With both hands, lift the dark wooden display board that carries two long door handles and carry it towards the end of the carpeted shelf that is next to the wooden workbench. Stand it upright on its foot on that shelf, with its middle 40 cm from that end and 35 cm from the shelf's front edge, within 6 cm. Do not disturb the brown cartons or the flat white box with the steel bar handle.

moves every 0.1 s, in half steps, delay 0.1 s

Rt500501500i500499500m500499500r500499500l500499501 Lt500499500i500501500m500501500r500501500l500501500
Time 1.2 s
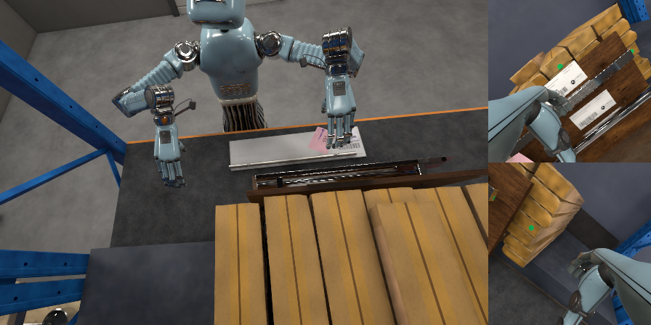C566 R425686327501600500504500400108t516523626i525655627m507655627r489656622l472656603e366680395 L548672350500600500495500600108t516477626i525345627m507345627r489344622l472344603e580682425

R507496502t500508502i500488500m500488500r500488500l501493503 L504498502t500492502i500512500m500512500r500512500l500507503
R518490503496500498500t500510502l500491503 L510496502497500500500t500490502l500510503e506496513
R535484504495500497500t500511500i500488500m500488500r500488500l500490501 L520494501494500500500t500489500i500512500m500512500r500512500l500514502e515486529
R549478505493498495500t500511499i500488500m500488500r500488500l500489500 L528492502494500500500t500489499i500512500m500512500r500512500l500512500e515488532
R563474506492498494500t500511499i500488500m500488500r500488500l500489500 L537490500493500501500t500489499i500512500m500512500r500512500l500511499e513498531
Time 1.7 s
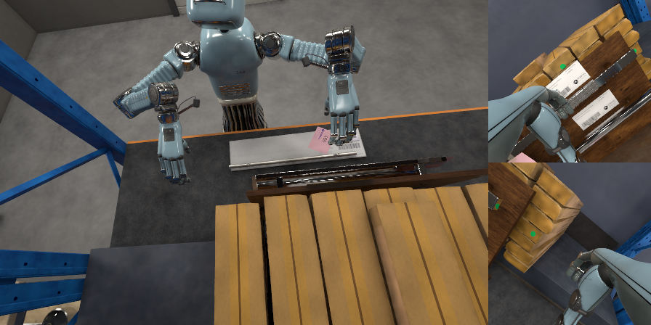C566 R431684327502600498505497400091t516534628i525642627m506642627r489642622l472644607e368680394 L551671350501600498495502600091t516466628i525358627m506358627r489358622l472358607e581681428

R576470505489498494500i500488500m500488500r500488500l500489500 L544490496492500499500i500512500m500512500r500512500l500511499e511506525
R586470508488498492500t500508499i500488500m500488500r500488500l500489499 L550492494492498499500t500493499i500512500m500512500r500512500l500511500
R589470508488498492500t500509500i500488500m500488500r500488500l500489499 L550492491490498501500t500491500i500512500m500512500r500512500l500512500
R589474508488498492500t500512500i500489500m500489500r500490500l500490500 L548490488489500499500t500488500i500511500m500511500r500510500l500505500
R587476506488496492500t500512500i500495500m500495500r500495500l500495500 L546492486490500498500t500488500i500505500m500505500r500505500l500504500e502516506
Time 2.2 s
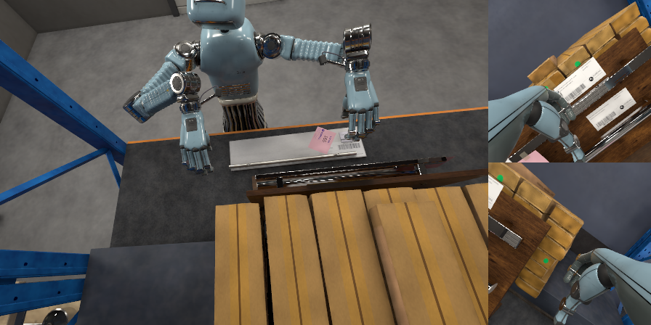C566 R453676328509599487506487401058t516547628i525622627m506622627r489622622l473626606e382676386 L564669348500599490495510599058t516453628i525378627m506378627r489378622l472377606e584682434

R586480505488496492500i500499500m500499500r500497500l500497500 L547494483490498498500t500492500i500501500m500501500r500503500l500502500e499520496
R589480505487498491500t500505500i500495500m500497500 L545496482489498499500t500495500i500505500m500503500
R590482504487498491500t500504499i500499500m500499500l500499500 L544496480489500499500t500495499i500501500m500501500
R590484504486498493500t500505500i500496500m500498500 L545496479492500499500t500497500i500503500m500502500
R591486501486498493500t500512499i499493499m500496499 L543498476492498499500t500490499i499505499m500503499
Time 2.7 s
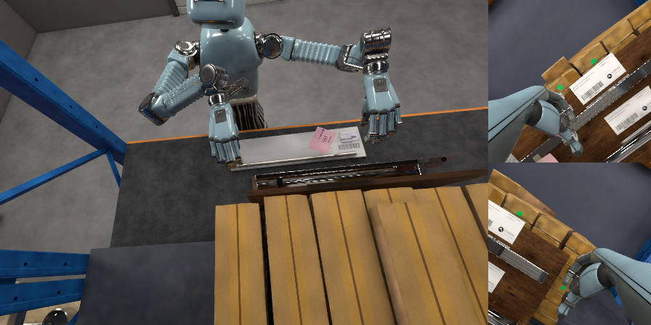C566 R481670329517595475506474404040t516560627i525616627m506617627r489618622l473621606e403673379 L578667342501598480495520598040t516440627i525384627m506383627r489382622l472379606e584687435

R589490499487498491500t500501500i500501500m500501500e566490493 L540500473490498498500t500499500i500499500m500499500
R589492499487496491500m500501500 L538500470489500499500m500499500
R590492496487496491500 L535500470489500499500
R591496492488498492500 L533504468490498498500
R590500488488498492500i500501500 L532508464490498498500
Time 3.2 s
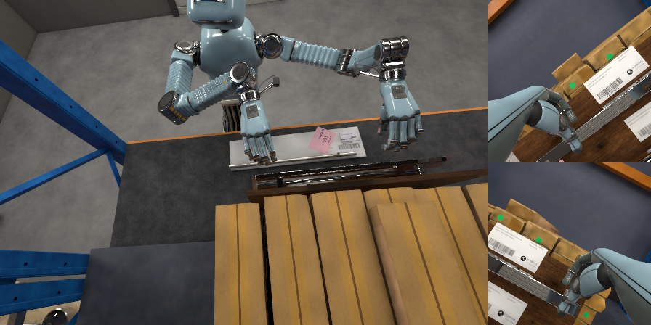C566 R503668328524591466506464407039t516562627i525617627m506617627r489618622l473621606e418671378 L588667334501596472495528596039t516439627i525383627m506383627r489382622l472379606e583689432

R582502485487496491500 L527508464489500499500
R570504479488498492500 L518508466490500498500
R553508475491498492500e541504507 L510506472493498498500
R539510472492498494500 L506508476494498500500
R523510472493498495500 L504506480494500500500
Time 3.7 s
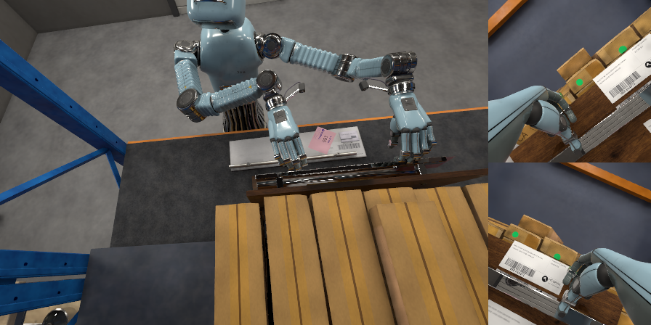C566 R524669322530586458505455411039t516561627i525617627m506617627r489618622l473621606e435672380 L594669324502594465494535593039t516439627i525383627m506383627r489382622l472379606e581692428

R510510475495500497500 L501504486
R501508483497500497500 L499502493497500500500
hold
hold
hold
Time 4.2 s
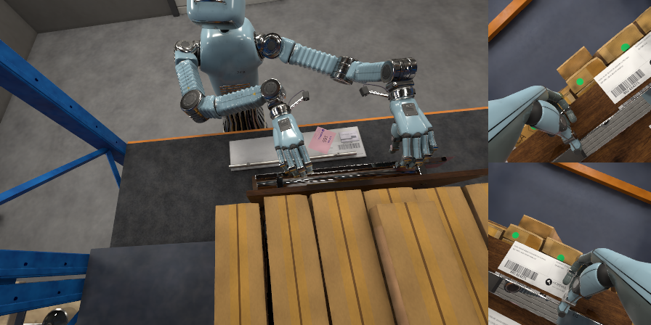C566 R526671317532584456505452412039t516561627i525617627m506617627r489618622l473621606e438674380 L594671321502593462494538592039t516439627i525383627m506383627r489382622l472379606e580693426

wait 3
R498498501 L498498501
hold
R498498501 L498498501
hold
hold
R500508494 L499508496
R502518490504498502500 L499518490
R505528490507498502500 L499530490
R505534493508498501500 L499536496
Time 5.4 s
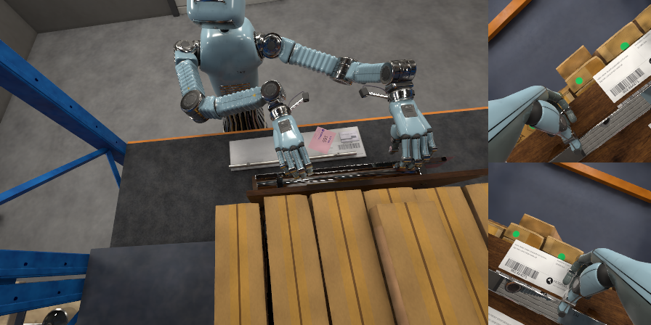C566 R527672317531585457505453412039t516561627i525617627m506617627r489618622l473621606e438675380 L594672321502593462494538592039t516439627i525383627m506383627r489382622l472379606e580694426

R506540500510498502500 L498540501
R504540505510496502500 L498540504
R504536505508496501500 L498536507
R503530503508498501500 L497530505
R501520504e497500500 L498522504
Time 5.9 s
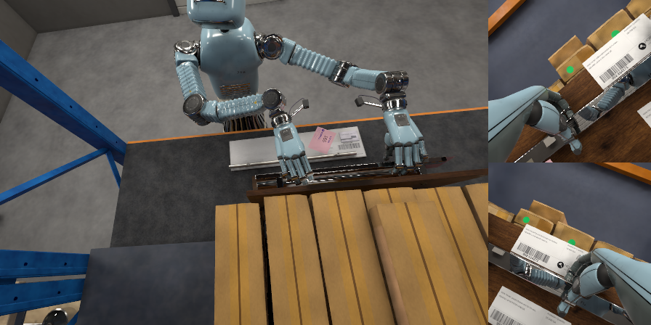C566 R528683316531588465508461408039t516561627i525617627m506617627r489618622l473621606e438680380 L594683321502592462494538592039t516439627i525383627m506383627r489382622l472379606e580701429

R501514504504500502500e503498500 L500516503
hold
hold
hold
Rt500504499i500495500m500495500r500495500l500495500 Lt500496499i500505500m500505500r500505500
hold
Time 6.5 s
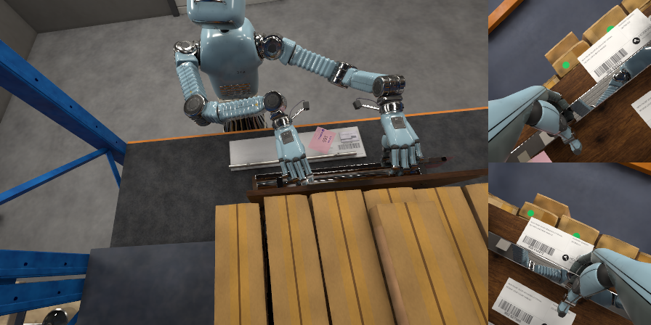C566 R529686317531590468509464407039t516561627i525617627m506617627r489618622l473621606e439681380 L594686321502593462494538592039t516439627i525383627m506383627r489382622l472379606e581704431

Rt500505499i500495500m500495500r500495500l500495500 Lt500495499i500505500m500505500r500505500
Rt500505501i500499500m500495500r500495500l500495500 Lt500495501i500505500m500505500r500505500
Rt500505500i500501500m500495500r500495500l500495500 Lt500495500i500505500m500505500r500505500
R498500501t500505500i500501500m500495500r500495500l500495500 Lt500495500i500505500m500505500r500505500
Rt500505499m501500500r500495500l500501500 Lt500495499i500501500m500505500r500499500
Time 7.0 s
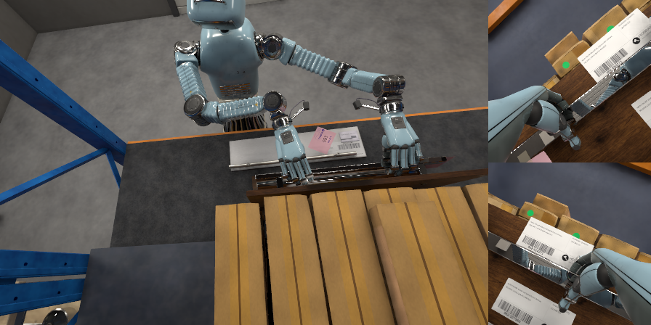C566 R529686317530590468509464407026t516569627i525613627m506610627r489610622l472613606e439680380 L594686321502593462494538592024t516431627i525391627m506390627r489389623l472379606e581704431

Rm500501500r500495500l500501500 Li500499500m500499500
Rr500495500 L498500504r500498500
Rr500495500
R498498501r500495500
Rt500499501r500502500 Lt500501501
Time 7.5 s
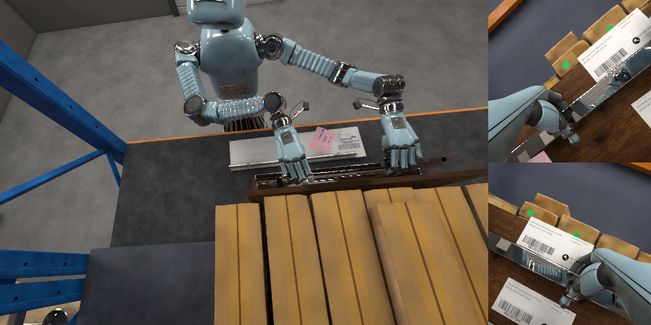C566 R529687317531590468509464407021t517574626i525614627m506609627r489603623l472613606e438681380 L594687321502593462494538592019t517426626i525391627m506390627r489388623l472379606e581704431

Rt500501500i500496499m500498499 Lt500499500i500504499m500502499r500501500
Rt500508498i499492499m500496499l500499500 Lt500492498i499508498m500505499r500502499l500501500
Rt501516495i499487497m500493498 Lt501484495i499513497m500507498r500503499
Rt501515495i499488498m500493499 Lt501484495i498513497m500507498r500504499l500502500
Rt501511496i499485497m500491499r500497500l500498500 Li499512498m500506499
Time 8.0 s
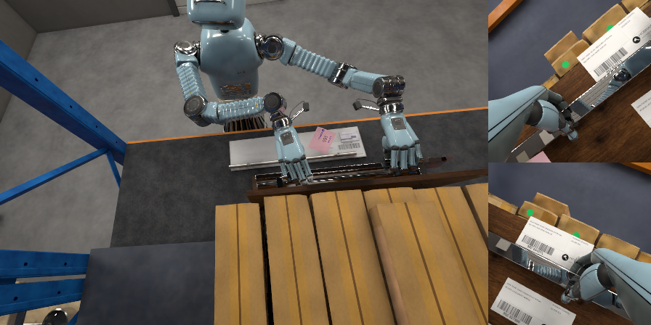C566 R529687316531590468509464407006t517584624i524608626m506605626r489606623l472612606e438681380 L594687320502593463494537593005t517417624i525397626m506395626r489390622l472380606e580704430

Rt501510493m500492499r500495500 Lt501492493i499510498m500505499r500503500
Rt501512494i498484497m500493499r500493500 Lr500504500l500502500
Ri498484497l500498500 Lt501489495i498513497m500508499
Ri499487497m500496500 Lt501491497r500503500
Lr500503500l500502500
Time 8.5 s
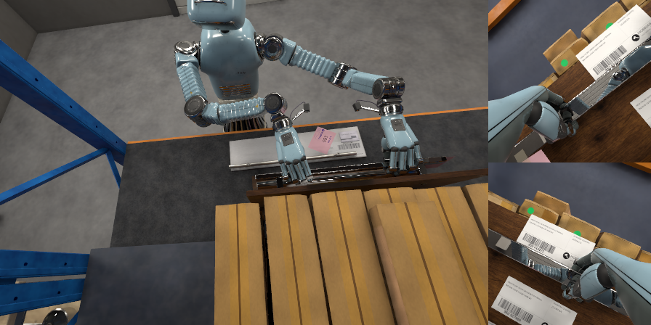C566 R529688316530590469509465407000t517588622i524603627m507597626r489599623l472610606e439681380 L594688320502593463494537593000t517412622i524403626m507402625r489393622l472383606e580704431

Rr500499500l500499500 Lt501490495
R498486507497498500500 L498484507497500500500
R497480508496498498500t501510495l500499500 L498478507494500500500r500504499l500502500
R497474508493498498500r500499500l500499500 L498472507492500499500
R498468510487500498500t501512495i498486496m499496499r500498500 L497466508489498499500
R498462513483498499500t501514494l500499500 L498458510483498499500
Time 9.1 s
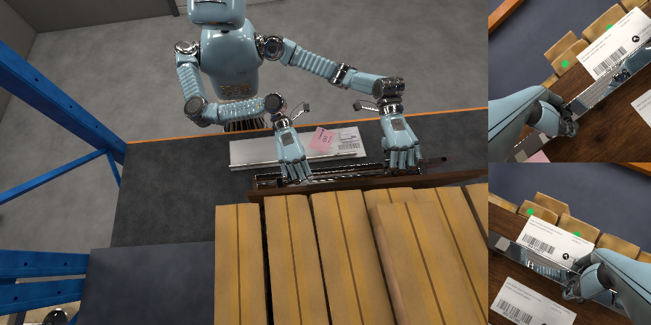C566 R529687316530589467509463408000t517587623i524603628m507595626r489598623l472609606e438681380 L594688320502592461495539592000t517413623i523403627m507404626r489395623l472385606e580705431

R497456515480498499500 L498450513477500498500
R493448517478498496500 L495440515475500498500
R487440519478498496500 L490430519473500497500
R481422524478500496500 L484424522475500495500t502486494i499509496m500503499r500503499
R480424523478500496500e494482500 L483426520476498497500
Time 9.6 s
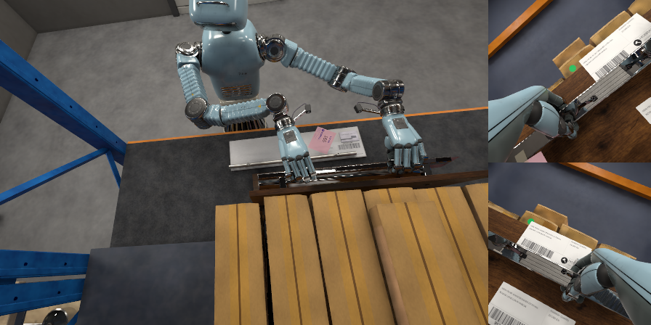C566 R531682315530583454509449414000t516585624i523601629m506593627r489596623l472608606e437681380 L596683319502585448495552585000t516415624i523405627m507405626r489396622l472384606e580710433

R483434520480500496500e494484500 L486420520480498499500
R485450516485500497500e494488500 L489432518485500497500r500503500
R489460515e500490500 L492440518
Re500494500 L494456521
Re500494500 L496464522
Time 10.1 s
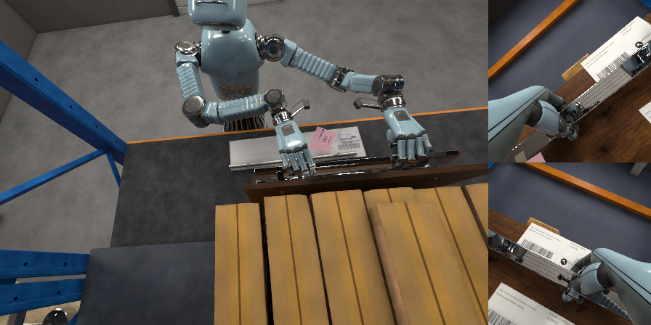C566 R529675315531579447508442419000t516585624i523600628m506593626r489596623l472608606e437679380 L595674318503581441496559581000t516417625i523405627m507406627r489398622l472384606e580708431

Re497494500 L491464521t502483492r500503499
Re497494500
Re494496500
Re494496500 L490462519
R483472517e493496498 L486464517
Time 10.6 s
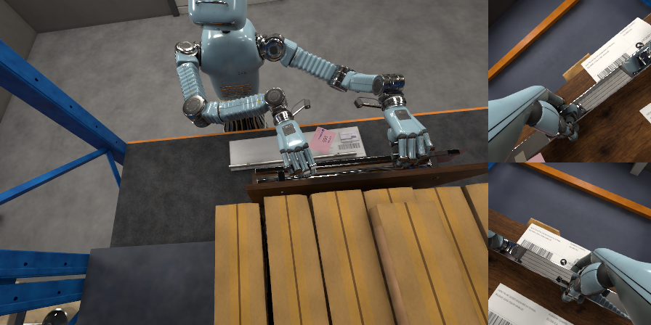C566 R530674315531579447508442419000t516584625i523600628m506593626r489596623l472608606e437679380 L595674319503581441496559581000t516418625i523406627m507406627r489399622l472384606e580708432

R473472518e480496496 L476464518
R456470517e472498492 L462462517
R443468517e458498491 L446462517
R429468516495500497500e447498491 L432464516
R418470515e431500491 L422464514494500500500
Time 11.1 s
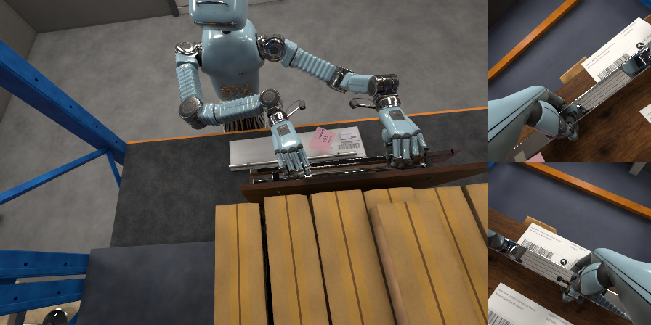C566 R524675315531579447508442419000t516584625i523600628m506593626r489596623l472608606e431680378 L590674319503581441495559580000t516418625i523406627m507406627r489399622l472384606e579710432

R405472513e420504493 L410466512
R396470514496500498500e408504498 L399464511493500498500
R388470515e405502503 L393464514
R387470513e404504509 L390466513
R387472513e402504516 L391466512494500500500
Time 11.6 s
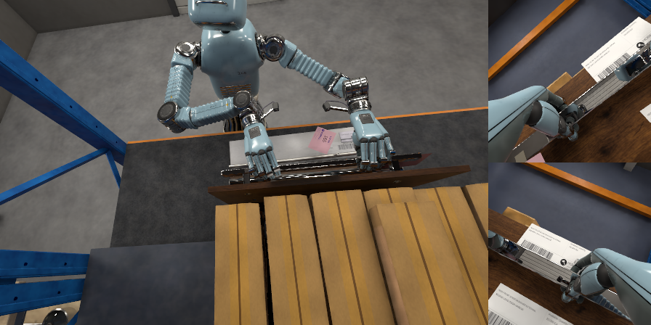C566 R501674314531579447507443418000t516584625i523600628m506593626r489596623l472608606e410682377 L567674317503581441496559581000t516418625i523406627m507406627r489399622l472384606e576713427

R390472513e403502523 L394466512
R391470515493500498500e404498530 L396466514493500498500
R393470514e407498536 L397466515
R393472514e408494543 L396466514
R389472512496500498500e409494550 L393466511e447508442
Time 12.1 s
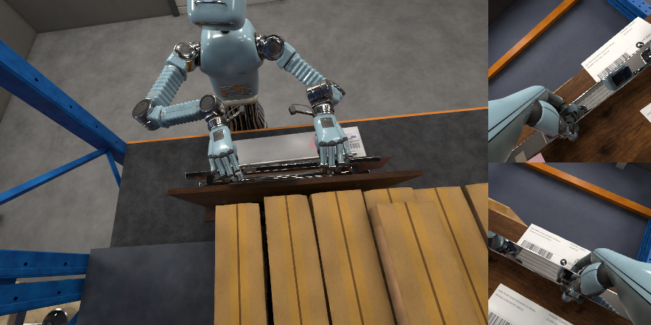C566 R473674313531579447507442419000t516584625i523600628m506593626r489596623l472608606e384684384 L539674316502581442496558581000t516418625i523406627m507406627r489399622l472384606e568714415

R389472512e414494556 L393468511e442506442
R391470512e418492561 L394468512e446498446
R393468514e420486567 L396466514e443492449
R393470514e427484571 L397466512e438490450
R394472512e435480575 L397468512e438486453
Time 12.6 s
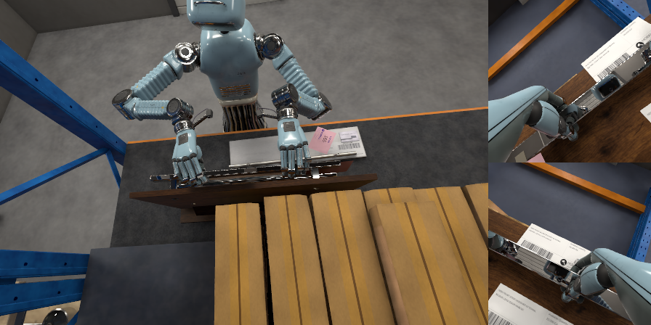C566 R443674312530579447507443418000t516584625i523600628m506593626r489596623l472608606e358682403 L508674314502581441497559581000t516418625i523406627m507406627r489399622l472384606e548715398

R394472512e442478577 L397470512e435484456
R394470512e449474576 L398468514e433484460
R394468512e458470576 L398466514e432482464
R396468514e465468573 L400466515e430480468
R397468512e474466568 L401466514e425478472
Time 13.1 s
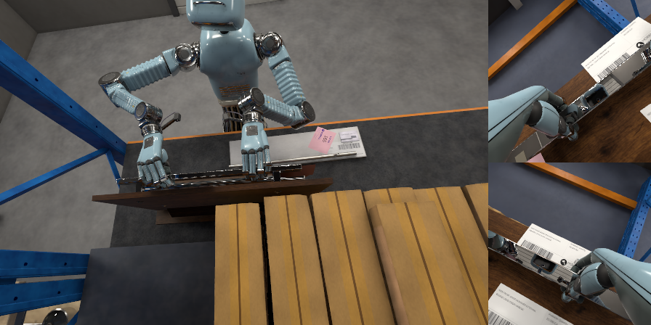C566 R418675310531579447507443418000t516584625i523600628m506593626r489596623l472608606e347678418 L483674313502581441497559581000t516418625i523406627m507406627r489399622l472384606e533712390

R397468512e480464562 L401466514e427476476
R397470512e486464554 L401466514e425472480
R405470513e491466545 L410468515e430476486
R417472514e496468535 L421470516e438480493
R434476515e498476525 L438476517e456480495
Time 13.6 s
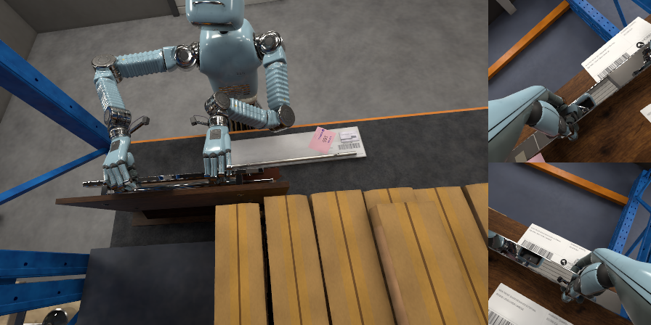C566 R390675309531579447507443418000t516584625i523600628m506593626r489596623l472608606e342670433 L456675311503581442497558581000t516418625i523406627m507406627r489399622l472384606e512707385

R453484517e499484517 L458484518e480478496
R475492517e499494508 L479490518e499484496
R496494517e498506501 L502490517e507498499
R509496519e497514500 L513490518e511506501
R511494519e496516498 L514490519e513508502
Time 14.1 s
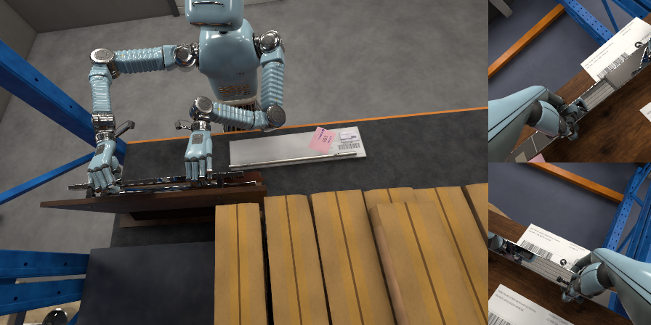C566 R377680308531579447507443418000t516584625i523600628m506593626r489596623l472608606e342668437 L443680311503581442497558581000t516418625i523406627m507406627r489399622l472384606e505705384

R509492519e496516498 L513492518e511510504
R504492520e496516501 L507494518e508512503
R504492520e497516503 L507496518e510512502
R503490521e497514503 L506494519e510510502
R504486520e497508503 L507488518e507506502
